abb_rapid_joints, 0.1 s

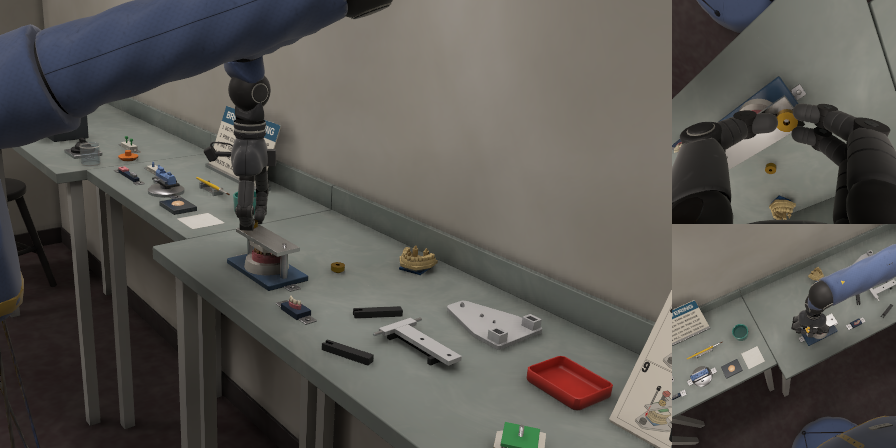R joints 114 25 -111 123 -70 12 131, 609 -41 900, 1 0 -100, 57 82 0, 17, tips 0 -19 158, 15 20 160, -15 21 160. Torso joints 587. Camera -22 -1300 1413, 52 78 -34, 84 -54 4
MoveAbsJ [114.0,25.4,-110.9,122.8,-70.1,12.2,130.7], vmax, fine, tool0;
g_MoveTo 16.7;
Set_thumb [0.0,-19.0,157.6];
Set_index [15.2,19.6,160.2];
Set_middle [-15.2,20.7,160.1];
Set_torso [587.4];

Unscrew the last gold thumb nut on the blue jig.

MoveAbsJ [115.2,25.0,-112.6,122.8,-68.5,12.7,107.9], vmax, fine, tool0;
g_MoveTo 2.1;
Set_thumb [0.0,-12.4,153.3];
Set_index [15.2,11.8,156.2];
Set_middle [-15.2,13.7,156.0];
